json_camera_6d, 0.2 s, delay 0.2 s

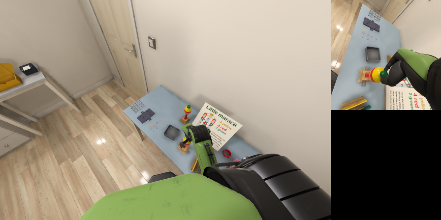R 138 167 670, 22 67 71, -30 -65 70, 10, tips 15 28 124, 15 62 125, 7 44 71, -10 40 63. Base. Head -12 55. Camera 862, 0 -57 -82
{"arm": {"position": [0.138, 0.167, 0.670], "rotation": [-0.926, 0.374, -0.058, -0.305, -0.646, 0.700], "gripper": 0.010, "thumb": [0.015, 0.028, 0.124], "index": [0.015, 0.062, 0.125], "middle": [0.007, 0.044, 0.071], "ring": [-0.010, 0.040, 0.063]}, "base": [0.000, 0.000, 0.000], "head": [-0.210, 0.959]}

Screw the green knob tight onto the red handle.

{"arm": {"position": [0.141, 0.169, 0.670], "rotation": [-0.843, -0.527, 0.108, 0.458, -0.598, 0.658], "gripper": 0.000, "thumb": [0.017, 0.044, 0.119], "index": [0.018, 0.047, 0.120], "middle": [0.007, 0.044, 0.066], "ring": [-0.010, 0.041, 0.058]}, "base": [0.000, 0.000, 0.000], "head": [-0.211, 0.959]}
